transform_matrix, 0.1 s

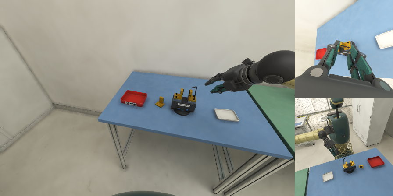R 624 -249 256, 68 26 -68, -39 -66 -64, 32. Base. Camera 136 8 549, 77 8 -63, 10 -99 0
matrix: 0.618 -0.392 0.682 0.624 -0.706 -0.659 0.260 -0.249 0.347 -0.642 -0.684 0.256; gripper: 0.032
base: 0.000 0.000 0.000

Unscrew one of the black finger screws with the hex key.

matrix: 0.382 -0.689 0.616 0.628 -0.923 -0.316 0.219 -0.247 0.044 -0.652 -0.757 0.255
